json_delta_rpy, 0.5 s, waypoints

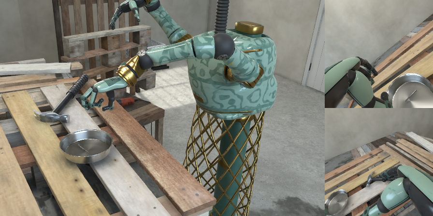R 376 -119 448, 43 66 -62, 67 -69 -27, 81, tips 13 -10 103, 18 89 104, 3 90 105. L 579 130 266, 35 -4 -93, -92 -19 -34, 27, tips 13 -12 90, 13 -66 92, 5 -37 62. Camera 830 920 674, -46 -78 -44, -87 50 3

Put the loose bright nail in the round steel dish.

{"right": {"position": {"x": 1.2, "y": -0.2, "z": -0.2}}, "left": {"position": {"x": -6.4, "y": 0.7, "z": 7.3}, "rotation": {"roll": 0.1, "pitch": 0.2, "yaw": 0.0}, "thumb": {"thumb_x": 0.0, "thumb_y": 0.0, "thumb_z": 0.8}, "index": {"index_x": 0.0, "index_y": -0.1, "index_z": 0.0}, "middle": {"middle_x": 0.0, "middle_y": 0.0, "middle_z": -0.9}}}
